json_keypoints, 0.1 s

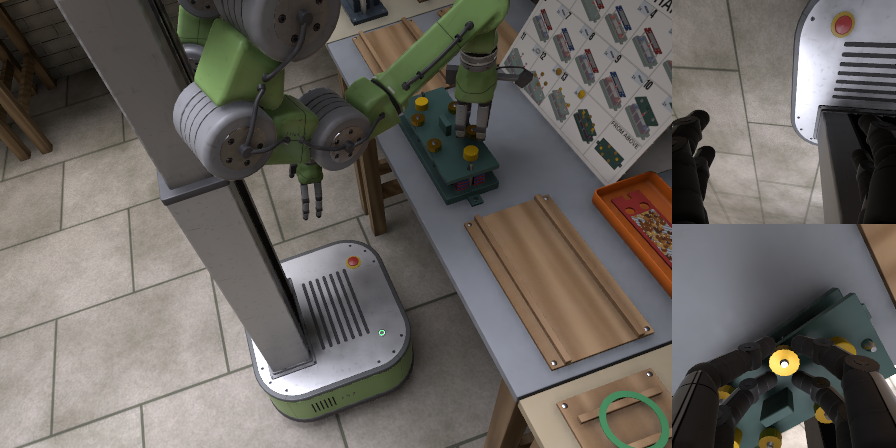R 396 -96 889, 0 0 -100, -58 -82 0, 13, tips 18 -14 147, 18 14 147, -18 15 147, -18 -15 147. L 66 215 526, -24 12 -96, -2 -99 -12, 126, tips 18 74 147, 18 -74 147, -18 -74 147, -18 74 147. Base. Camera 22 -769 1601, 7 62 -78, 94 -30 -15
{"right": {"points": [396.0, -95.5, 1008.7, 405.4, -82.4, 888.7, 386.5, -109.3, 888.8], "thumb": [18.1, -14.4, 146.6], "index": [18.4, 14.5, 146.8], "middle": [-18.4, 14.6, 146.6], "ring": [-18.4, -14.6, 146.9]}, "left": {"points": [95.5, 199.8, 641.1, 65.1, 142.2, 516.6, 67.3, 287.2, 534.7], "thumb": [18.4, 74.0, 146.6], "index": [18.4, -74.1, 146.5], "middle": [-18.4, -74.0, 146.5], "ring": [-18.4, 74.1, 146.5]}, "base": [0.0, 0.0, 0.000]}

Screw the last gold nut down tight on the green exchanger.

{"right": {"points": [395.6, -96.1, 1005.2, 396.9, -83.3, 885.2, 394.3, -109.6, 885.3], "thumb": [18.1, -10.4, 146.6], "index": [18.4, 10.0, 146.8], "middle": [-18.4, 10.5, 146.6], "ring": [-18.4, -10.1, 146.9]}, "left": {"points": [95.4, 200.0, 640.8, 64.9, 142.3, 516.4, 67.2, 287.2, 534.4]}, "base": [0.1, 0.0, 0.000]}
